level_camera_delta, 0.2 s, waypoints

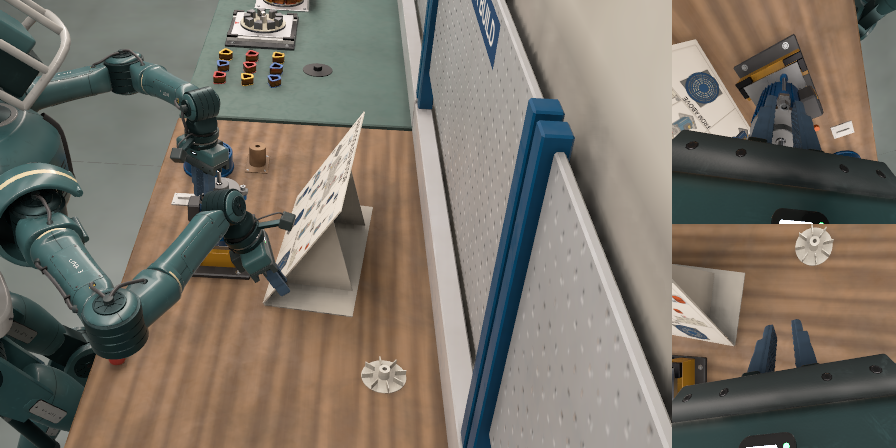R -44 1026 1260, 48 87 11, 22 0 -97, 20. L -223 1021 1550, 0 100 0, -77 0 64, 20. Base. Camera 1211, 3 57 82, 100 -6 0

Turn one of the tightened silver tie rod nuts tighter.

R500500500 L500499501500454500500 B500500500
